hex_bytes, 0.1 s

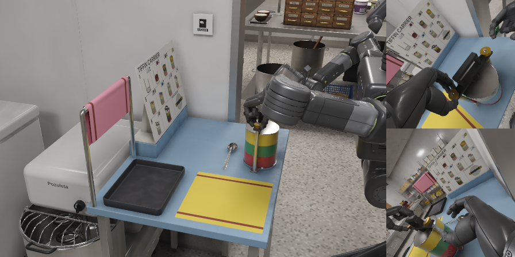R 316 654 1484, -40 21 -89, -91 0 41, 40, tips 15 20 124, 24 75 125, 6 74 125, -10 41 66, -21 39 59. L 221 627 1274, 0 100 -1, 70 -1 -71, 20, tips 15 -29 124, 24 -64 125, 6 -63 125, -10 -41 57, -21 -40 52. Base. Camera 1642, 0 45 89, 100 0 0

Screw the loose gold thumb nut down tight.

8018018048008008009518008008008008008008008008008008008008008008007F68047F88147EC921F1D80A7E37F280080080080080C7F4800800800800800800800800800
